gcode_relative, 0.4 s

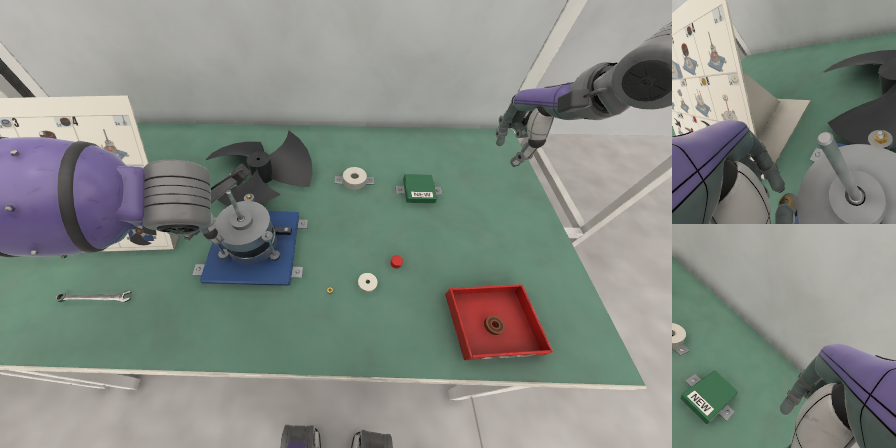R 530 -268 203, 0 0 -100, 97 23 0, 22, tips 15 21 124, 15 73 126, 7 43 74, -10 40 66. L 382 263 91, 3 -8 -100, -53 -85 6, 6, tips 17 -32 106, 18 -62 108, 6 -44 74, -10 -40 66. Base. Head 4 55. Camera 115 5 537, 57 4 -82, 8 -100 0

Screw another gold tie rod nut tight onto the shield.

T2 G91 G1 X-1.6 Y-1.0 Z0.6 A0.2 B-0.1 C24.5 S6.2
